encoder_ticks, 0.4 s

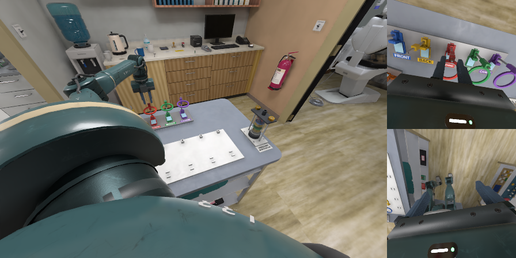R joints 133 56 -105 118 -59 98 -119, 352 -224 359, 0 0 -100, 0 -100 0, 110. L joints 33 81 -26 53 -100 91 33, 341 712 144, 1 0 -100, 91 -41 1, 27. Torso joints 434. Base. Head 46 44. Camera 86 60 546, 50 52 -69, 72 -69 0
3566,2681,850,3387,1376,3160,692,110,2427,2966,1750,2650,906,3081,2427,27,434,0,0,2048,2577,2548

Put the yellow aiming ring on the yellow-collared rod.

3567,2680,850,3385,1377,3161,692,110,2283,3256,1520,2993,1245,2820,2484,27,433,0,0,2048,2576,2548
